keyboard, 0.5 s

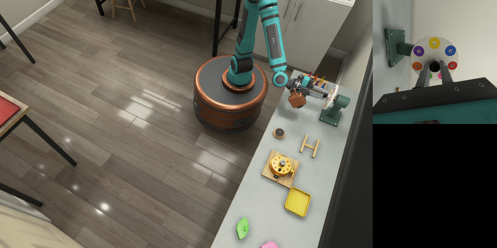R 662 1017 787, 87 0 -49, 21 -90 37, 24. Base. Camera 1952, -3 85 52, 100 3 0

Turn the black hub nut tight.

> a1 k7 j3 z15
